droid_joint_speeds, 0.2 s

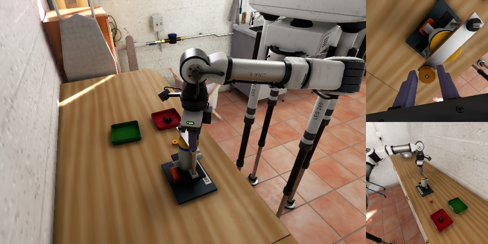R joints -48 113 83 92 67 95 12, 757 -10 1139, 0 0 -100, -84 -54 0, 34. Torso joints 688. Base. Camera 1114 306 1561, -57 -57 -60, -70 72 -2

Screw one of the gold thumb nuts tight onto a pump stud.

[0.01, -0.05, -0.05, -0.02, 0.02, 0.06, -2.09, 0.69, -0.002, 0.000, 0.000, 0.00]
